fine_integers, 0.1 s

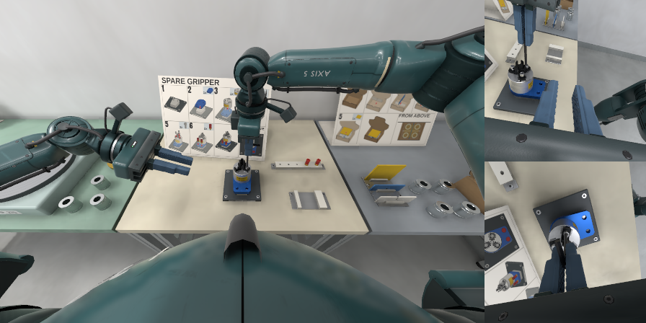R 438 -18 1028, 0 1 -100, -99 11 0, 4. L 350 131 1062, -2 -92 -39, -100 2 0, 20. Base. Head 0 48. Camera 108 0 1346, 67 0 -74, 0 -100 0
43803,-1802,102797,-20905,23344,51,443,35048,13102,106242,14844,-15100,9775,1956,0,0,0,16,8383

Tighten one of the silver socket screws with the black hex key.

43906,-1685,102813,-26321,17022,80,0,35053,13082,106217,14842,-15100,9776,1956,2,0,1,30,8379
